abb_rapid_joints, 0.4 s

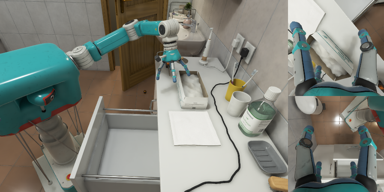R joints 123 72 -68 113 130 -105 -14, 349 -204 1027, 0 0 -100, 0 100 0, 126, tips 0 -73 123, 72 0 123, 0 72 123, -72 0 123. L joints 102 100 -76 88 -73 87 -124, 493 520 966, 31 -6 -95, -69 -70 -19, 126, tips 0 73 123, 92 0 112, 0 -73 123, -95 0 110. Torso joints 248. Camera 883 -46 1402, -55 53 -64, 68 73 2
T_ROB_R: MoveAbsJ [123.2,71.6,-67.6,113.1,129.6,-104.6,-14.0], vmax, fine, tool0;
T_ROB_R: g_MoveTo 126.1;
T_ROB_R: Set_thumb [0.0,-72.6,123.2];
T_ROB_R: Set_index [72.4,0.0,123.3];
T_ROB_R: Set_middle [0.0,72.4,123.3];
T_ROB_R: Set_ring [-72.4,0.0,123.3];
T_ROB_L: MoveAbsJ [102.3,100.3,-76.1,87.6,-73.3,86.8,-124.1], vmax, fine, tool0;
T_ROB_L: g_MoveTo 126.1;
T_ROB_L: Set_thumb [0.0,72.6,122.9];
T_ROB_L: Set_index [92.2,0.0,112.1];
T_ROB_L: Set_middle [0.0,-72.8,123.2];
T_ROB_L: Set_ring [-95.1,0.0,109.6];
Set_torso [248.3];

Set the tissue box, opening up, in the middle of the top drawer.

T_ROB_L: MoveAbsJ [100.6,93.7,-75.0,59.8,-71.8,91.2,-144.7], vmax, fine, tool0;
T_ROB_L: Set_thumb [0.0,72.5,123.0];
T_ROB_L: Set_index [95.9,0.0,108.3];
T_ROB_L: Set_middle [0.0,-73.1,123.1];
T_ROB_L: Set_ring [-96.6,0.0,108.0];
